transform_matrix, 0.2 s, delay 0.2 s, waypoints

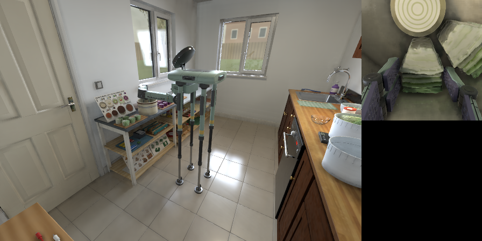R 735 -53 840, 7 -6 -100, 63 78 0, 59. Base. Camera -628 1330 1467, 47 -78 -41, -86 -52 -1
matrix: -0.776 0.627 0.068 0.735 0.624 0.779 -0.056 -0.053 -0.088 -0.001 -0.996 0.840; gripper: 0.059
base: 0.000 0.000 0.000

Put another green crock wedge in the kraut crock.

matrix: -0.775 0.628 0.074 0.735 0.625 0.778 -0.056 -0.053 -0.093 0.003 -0.996 0.877
